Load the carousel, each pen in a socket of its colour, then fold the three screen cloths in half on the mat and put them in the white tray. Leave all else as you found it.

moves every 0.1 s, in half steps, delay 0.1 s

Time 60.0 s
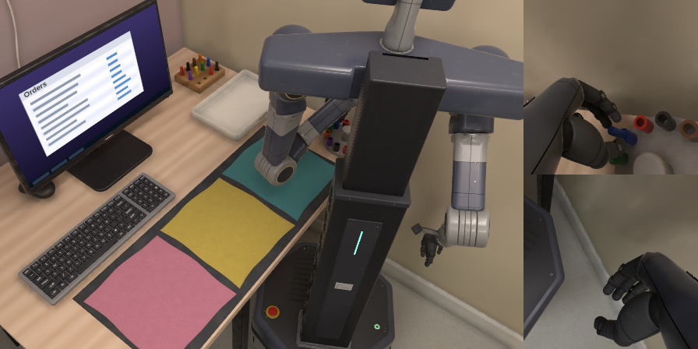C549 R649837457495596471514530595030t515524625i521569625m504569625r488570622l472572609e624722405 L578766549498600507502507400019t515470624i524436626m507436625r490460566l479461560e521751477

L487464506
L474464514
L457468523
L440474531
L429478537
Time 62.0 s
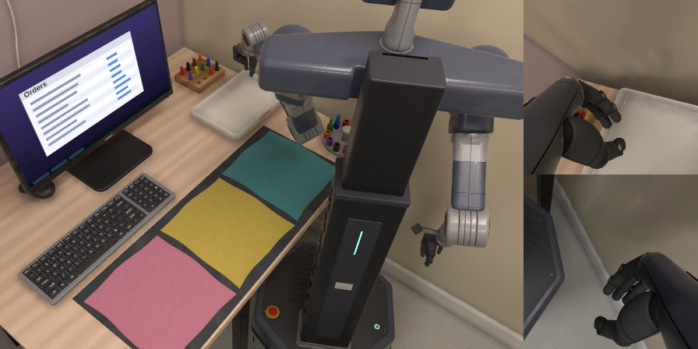C549 R648837457495596471514530595030t515524625i521569625m504569625r488570622l472572609e624722405 L499753592500600501526501403019t515470624i524436626m507436625r490460566l479461560e543741513

L420502546498492500500
L426506546500492500500
L434510544
L440516541500498502500
L445518541
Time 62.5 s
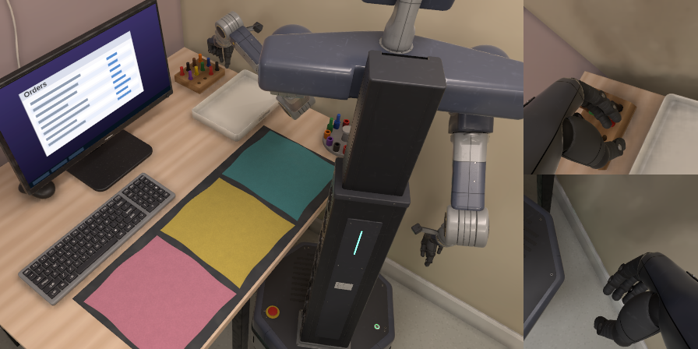C549 R648837457495596471514530594030t515524625i521569625m504569625r488570622l472572609e624722405 L479755605500600499531499405019t515470624i524436626m507436625r490460566l479461560e535732529

L449520540
L458522533
L473524520
L487526510
L497528505
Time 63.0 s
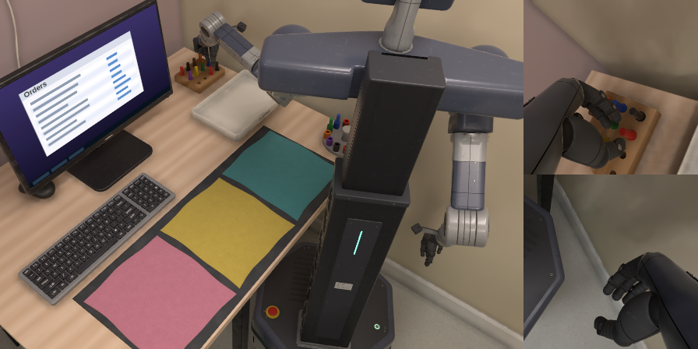C549 R648837457495596471514530594030t515524625i521569625m504569625r488570622l472572609e624722405 L469761612500600499531499405019t515470624i524436626m507436625r490460566l479461560e528728534

L500528500
L502528498
L502522498
L500514498
L500508498
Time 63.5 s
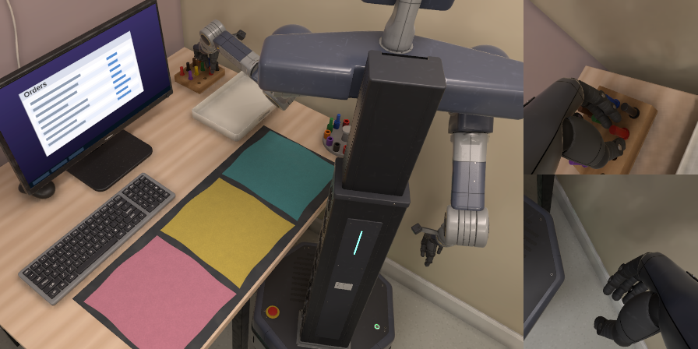C549 R648837457495596471514530594030t515524625i521569625m504569625r488570622l472572609e624722405 L469768613500600500531500405019t515470624i524436626m507436625r490460566l479461560e527730533

hold
hold
Lt500496500i500505500m500504500
Lt500495500i500506500m500505500
Lt500495500i500506500
Lt500495500i500507500m500505500
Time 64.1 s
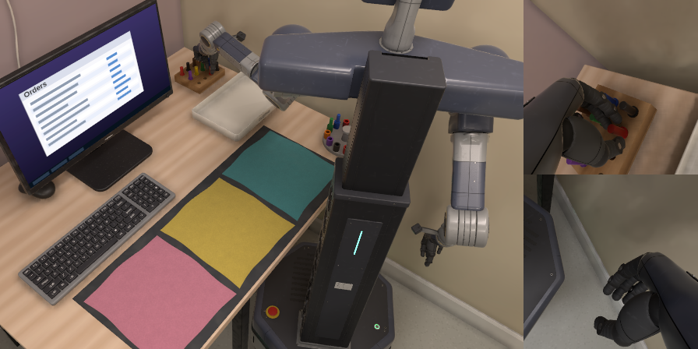C549 R648837457495596471514530594030t515524625i521569625m504569625r488570622l472572609e624722405 L469769613500600500531500405013t515467624i524439626m507439625r490460566l479461560e527730532

Lt500496500i500506500m500505500
Lt500495500i500507499m500505500
Lt500499500i499503499m500501500
Lt501494498i499504499m500502499l500500499
Lt501489496i498505498m499503498r500500497l500500497
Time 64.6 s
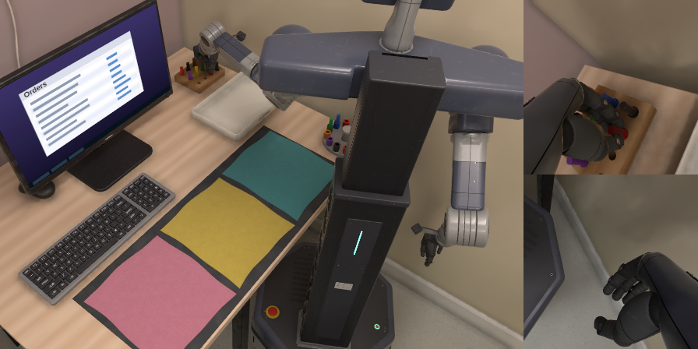C549 R648837457495596471514530594030t515524625i521569625m504569625r488570622l472572609e624722405 L469769613500600500531500405005t515465625i524446626m507444626r490460566l479461560e527730533

Lt501487495i498506497m499505497l501500497
Lr500500497
Lt502488496i498507497m500506497r500500497l501499498
Ll501500498
Lr500500497l500500498
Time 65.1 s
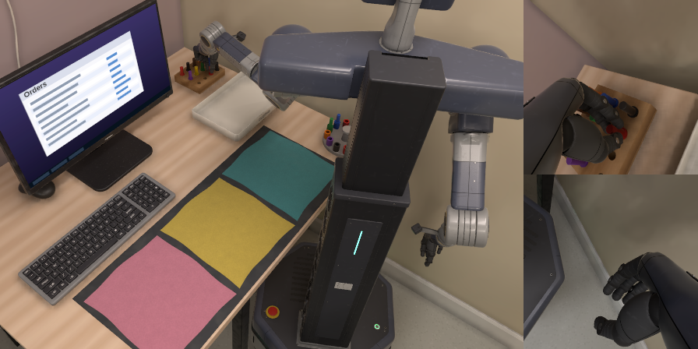C549 R648837457495596471514530594030t515524625i521569625m504569625r488570622l472572609e624722405 L469769613500600500531500405003t515462624i524446625m506444625r490460562l479460556e527730532

Lr500500497l500500498
hold
Lr500499498l500499498
L502498498
hold
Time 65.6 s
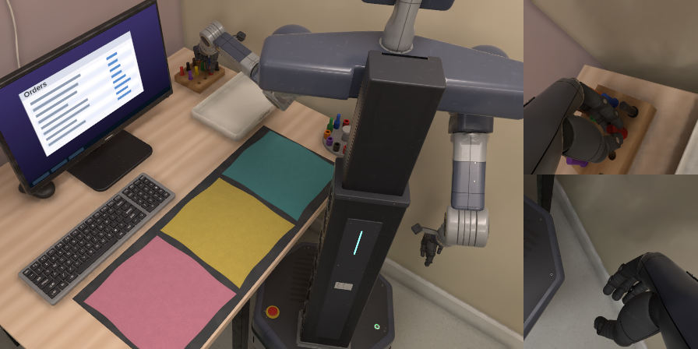C549 R648837457495596471514530594030t515524625i521569625m504569625r488570622l472572609e624722405 L469769613500600500531500405003t515462624i524446625m506444625r491460558l479460553e527730532

L502498498i499507498r499499498l500499498
hold
hold
L500494498t501488497r500498499
L500488498
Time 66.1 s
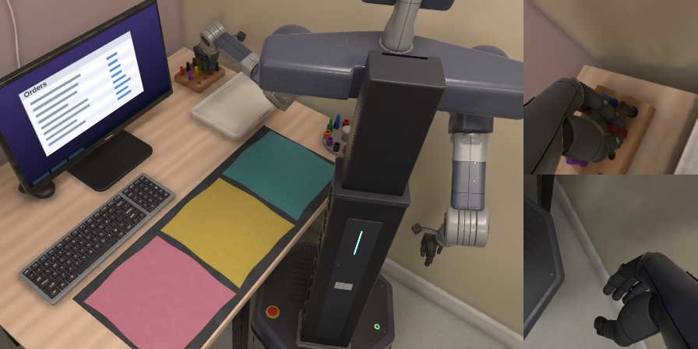C549 R648837457495596471514530594030t515524625i521569625m504569625r488570622l472572609e624722405 L469769613500600500531500405002t515462624i525447626m506444625r490458556l478458551e527730532

L502480498
L502472498
L500462498e504486514
L500454498
L505446495
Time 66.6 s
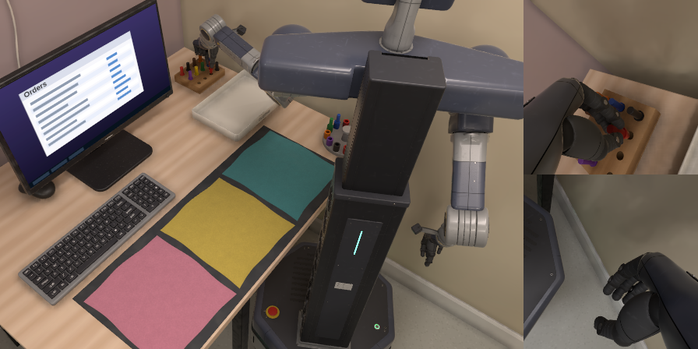C549 R648837457495596471514530594030t515524625i521569625m504569625r488570622l472572609e624722405 L469761613500600500531500405002t515462625i525447626m506444625r490457556l478458551e528728535

L513446490
L527454478
L545466465
L560476453
L569482447
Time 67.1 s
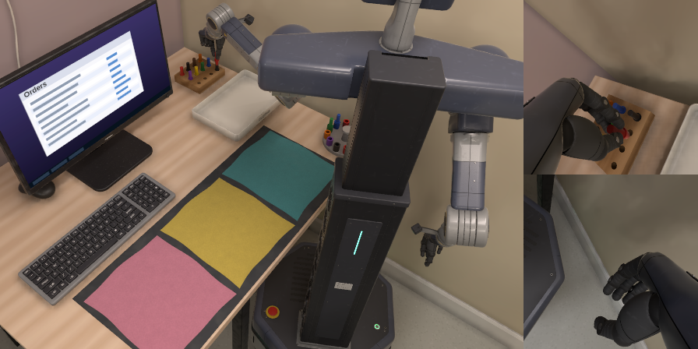C549 R648837457495596471514530594030t515524625i521569625m504569625r488570622l472572609e624722405 L479750606499600500531500405002t515462625i525447626m506444625r490457556l478458551e535730531

L575488446500502498500e545530453
L581494447500506498500
L588498450500510500500
L592500452500514500500
L592502454500514500500
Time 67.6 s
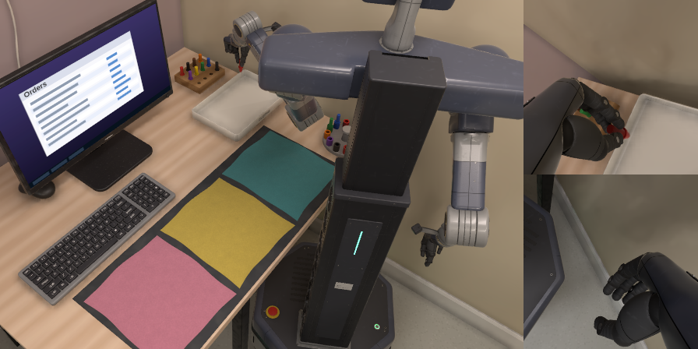C549 R648837457495596471514530594030t515524625i521569625m504569625r488570622l472572609e624722405 L499748593499600501526501403002t515462625i525447626m506444625r490457556l478458551e543738519

L594502455500514498500
L596502455500516498500
L594502455500516500500
L594502455500516500500e494520434
L594502455500516500500e489516439
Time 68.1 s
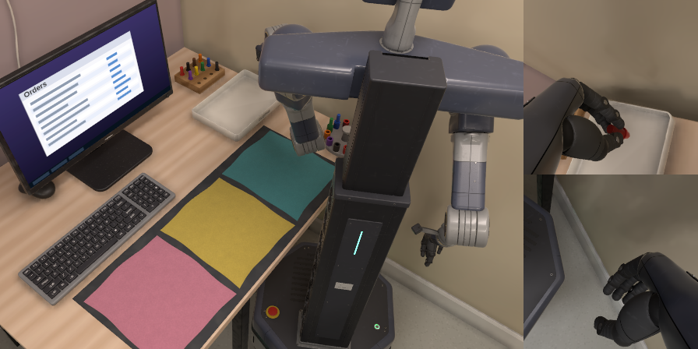C549 R649837457495596471514530594030t515524625i521569625m504569625r488570622l472572609e624722405 L525748581499600502512502401002t515462625i525447626m506444625r490457556l478458551e545746500

L594502455502516500500e479516444
L594502455502514498500
L592502456500514498500
L592502456500516500500
L592502456500516500500
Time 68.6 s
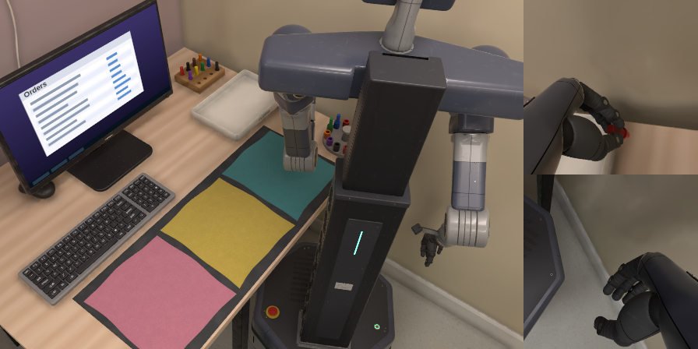C549 R649837457495596471514530595030t515524625i521569625m504569625r488570622l472572609e624722405 L554749568499600504496504400002t515462625i525447626m506444625r490457556l478458551e538750484

L592502456500514500500
L585502457502512500500
L577502458502508500500
L564502458500504498500
L557504459
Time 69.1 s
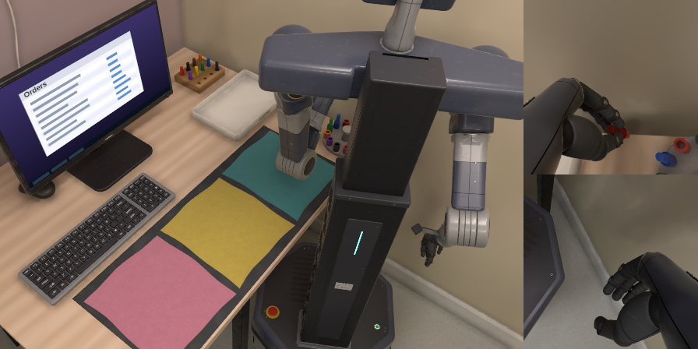C549 R649837457495596471514530595030t515524625i521569625m504569625r488570622l472572609e624722405 L576750556500600505487505401002t515462625i525447626m506444625r490457556l478458551e536750481

L547508463
L540510470
L525520480t502488496
L511528490
L503532495
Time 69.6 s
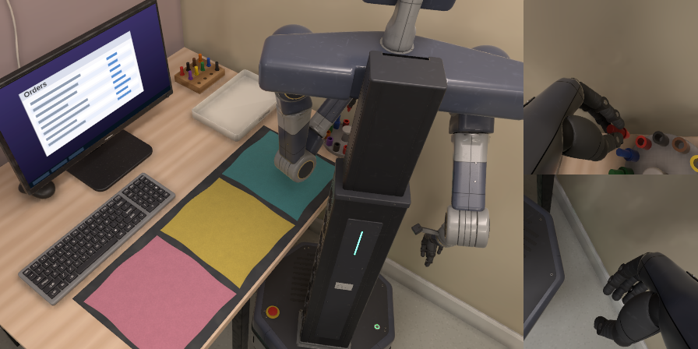C549 R649837457495596471514530595030t515524625i521569625m504569625r488570622l472572609e624722405 L585754549500600505487505401002t515462625i525447626m506444625r490457556l478458551e534751480

L500530498
L498522500500502500500
L498514500
hold
hold
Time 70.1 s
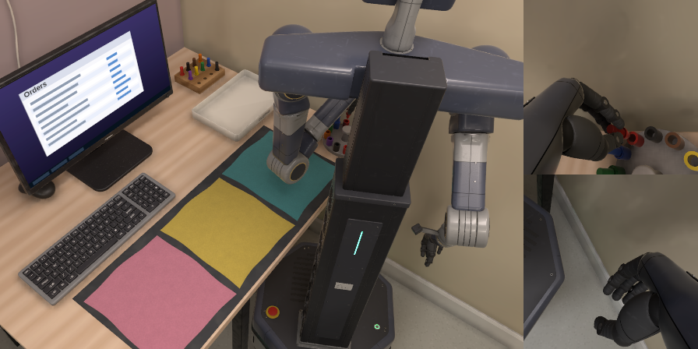C549 R649837457495596471514530595030t515524625i521569625m504569625r488570622l472572609e624722405 L585760549500600505486505401002t515462625i525446626m506444625r490457556l478458551e530751479

hold
hold
L500500500
L498500500
L498500500
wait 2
L500502500
L498504500498500500500
L498508500496500503500
L498512502496500503500
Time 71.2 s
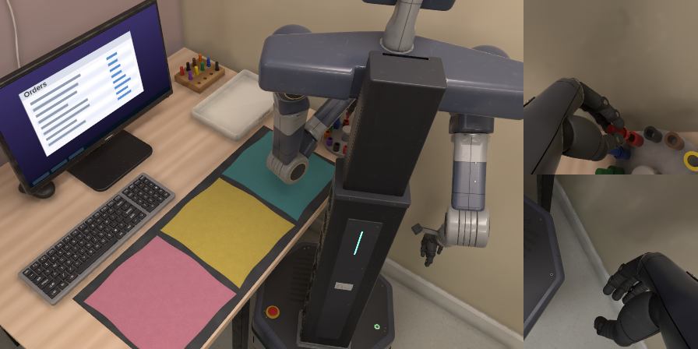C549 R649837457495596471514530595030t515524625i521569625m504569625r488570622l472572609e624722405 L585760549499600504486504401002t515462625i525446626m506444625r490457556l478458551e530751479

L500514500
L500514500
L500512500
L498510498
L498510498
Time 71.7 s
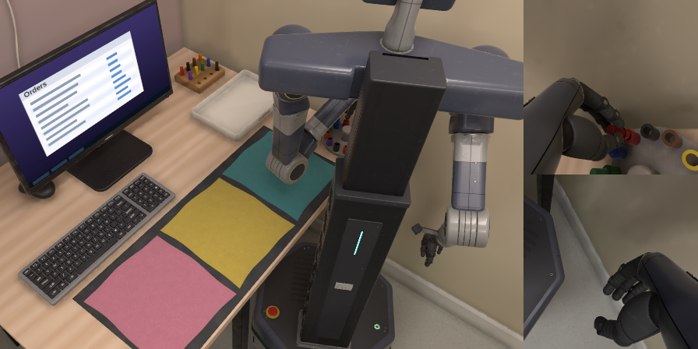C549 R649837457495596471514530595030t515524625i521569625m504569625r488570622l472572609e624722405 L585764550498600503486503401002t515462625i525446626m506444625r490457556l478458551e528751479

L498512500
L500512500
L500510500
L498506498
L498504498
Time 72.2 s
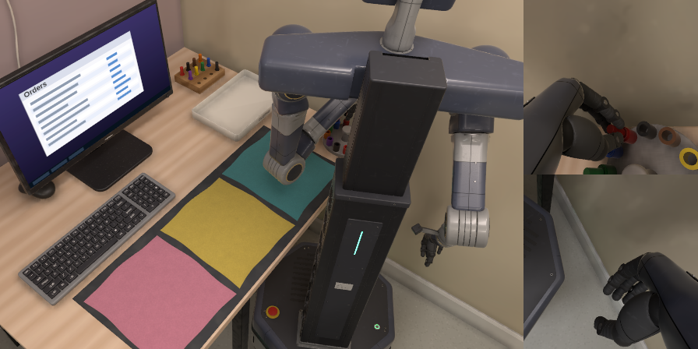C549 R649837457495596471514530595030t515524625i521569625m504569625r488570622l472572609e624722405 L585767550498600503486502401002t515462625i525446626m506444625r490457556l478458551e527751478

hold
hold
hold
Lt501494498i499503499m500503499
Lt500501500i500501500m500501500
Lt500501500i500498500m500498500
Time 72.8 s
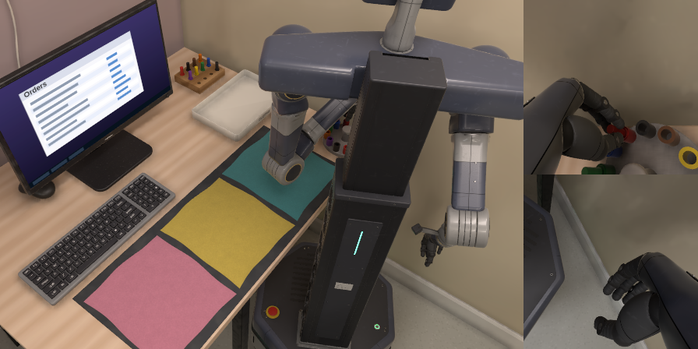C549 R649837457495596471514530595030t515524625i521569625m504569625r488570622l472572609e624722405 L585767549498600503486503401003t515463625i525446626m506443625r490457556l478458551e526751478

Lt500502500i500497500m500497500
L500500500t500503500i500495500m500496500
Lt500507500i500489500m500492500r500501502l500501501
Li499492500r500504503l500502505
Lt500504500m500497500r500501505l500501504
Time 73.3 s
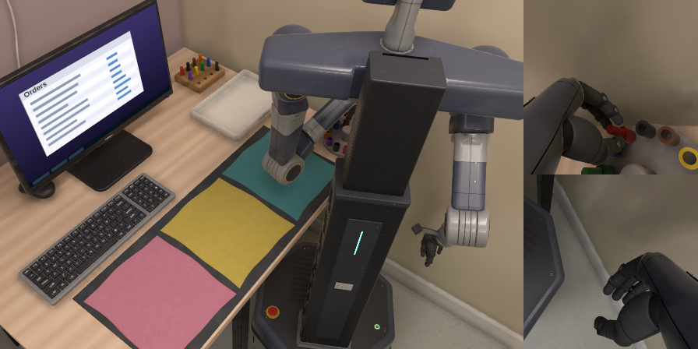C549 R649837457495596471514530595030t515524625i521569625m504569625r488570622l472572609e624722405 L585767550498600503486503401018t515469625i525436626m506435625r490458557l478460552e527751478

Li499500500m500501500r500501504l500501503
Lr500500507l501501504
Lr500501505l501501504
Lr500500504l501500504
hold
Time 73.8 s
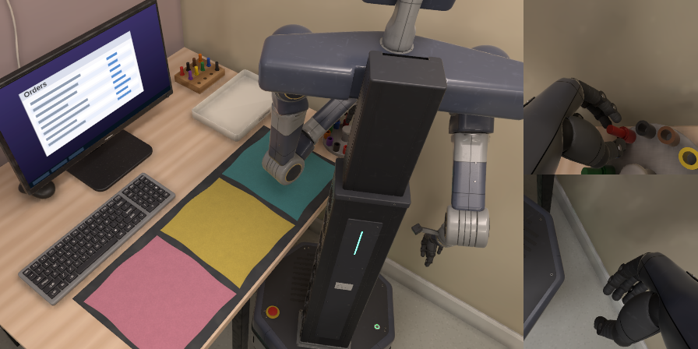C549 R649837457495596471514530595030t515524625i521569625m504569625r488570622l472572609e624722405 L585767550498600503486503401020t515471625i524436626m506436625r490460565l479461558e527751478

Ll500500501
hold
L498496500
L498490500
L498480500
L496468501
L487464506
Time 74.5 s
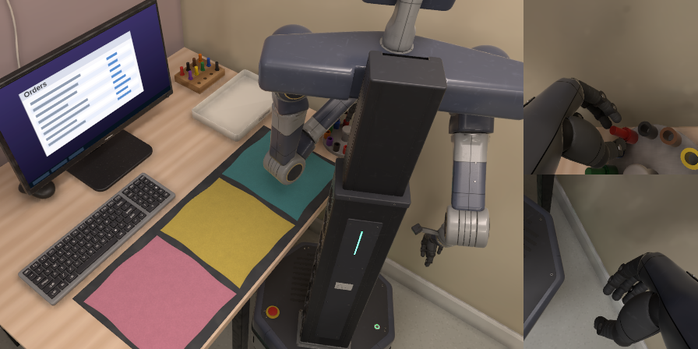C549 R649837457495596471514530595030t515524625i521569625m504569625r488570622l472572609e624722405 L585765550498600503486503401019t515471625i524436626m506436625r490459566l479461560e528751479

L470466513
L453468521
L436472530
L425476538500498500500
L421480540
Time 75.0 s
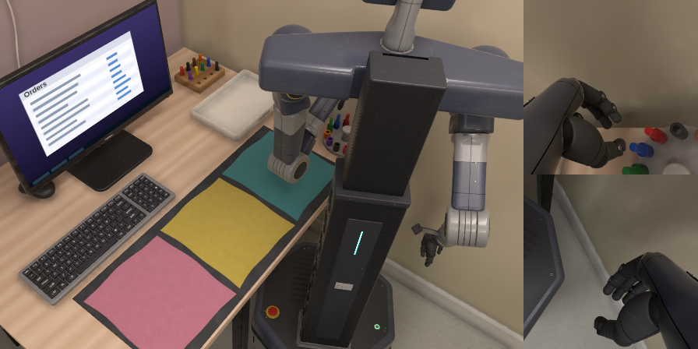C549 R649837457495596471514530595030t515524625i521569625m504569625r488570622l472572609e624722405 L573756555498600503486502401019t515471625i524436626m506436625r490459566l479461560e530751480

L419484542500496500500
L418490547500492500500e526496510
L417496551500490500500
L417500553500488500500
L413500554500486500500
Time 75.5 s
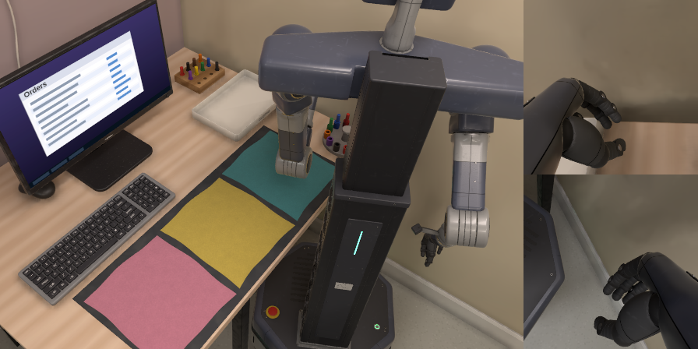C549 R649837457495596471514530595030t515524625i521569625m504569625r488570622l472572609e624722405 L551753568499600502493502400019t515471625i524436626m506436625r490459566l479461560e537750484

L413500554500488500500
L415498553500488500500
L415498553500488500500
L415500553500488500500
L415500553500488500500
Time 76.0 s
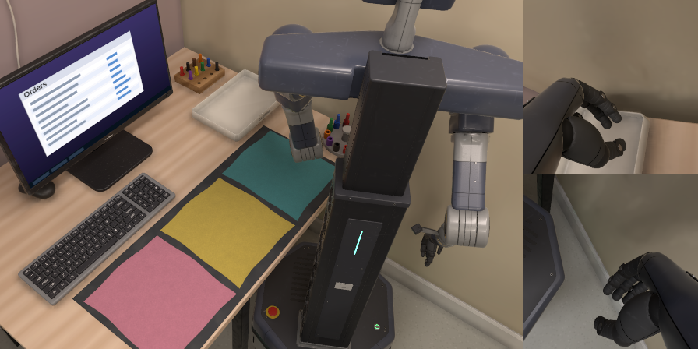C549 R649837457495596471514530595030t515524625i521569625m504569625r488570622l472572609e624722405 L529753582499600501503501400019t515471625i524436626m506436625r490459566l479461560e544747496

L415498553500488500500e511472573
L413498554500488500500e503468572
L415500553500488500500e490468570
L415500553502488500500e480468566
L419500551502488500500e475468560
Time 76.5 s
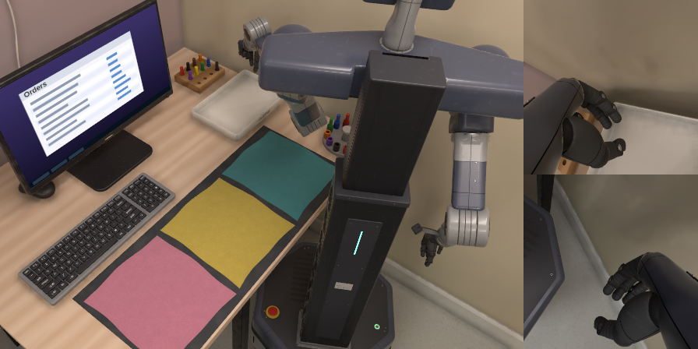C549 R649837457495596471514530594030t515524625i521569625m504569625r488570622l472572609e624722405 L504753599500600499515499401019t515471625i524436626m506436625r490459566l479461560e544737520

L424504548500490502500
L430510547500494502500
L436514546
L442518543
L445520541
